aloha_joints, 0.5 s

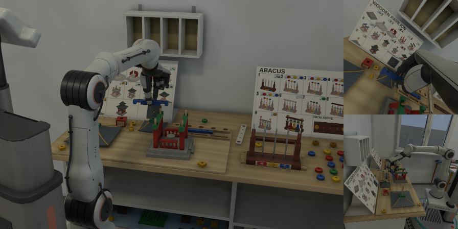R joints -10 -2 96 -4 52 -27, 631 152 175, 8 4 -100, 94 33 9, 13, tips 21 47 176, 33 81 178, 8 82 177, -15 60 80, -31 60 73. Torso joints 185. Base. Camera -636 -694 751, 79 46 -39, 51 -86 1
[-0.173, -0.036, 1.671, -0.070, 0.916, -0.473, 0.09, 0.021, 0.047, 0.176, 0.033, 0.081, 0.178, 0.008, 0.082, 0.177, -0.015, 0.060, 0.080, -0.031, 0.060, 0.073, 0.185, 0.000, 0.000, 0.000]

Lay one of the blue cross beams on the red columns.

[0.066, -0.075, 1.631, 0.058, 1.107, -0.824, 0.00, 0.023, 0.068, 0.170, 0.032, 0.071, 0.175, 0.008, 0.074, 0.174, -0.015, 0.061, 0.079, -0.031, 0.059, 0.073, 0.185, 0.000, 0.000, 0.000]
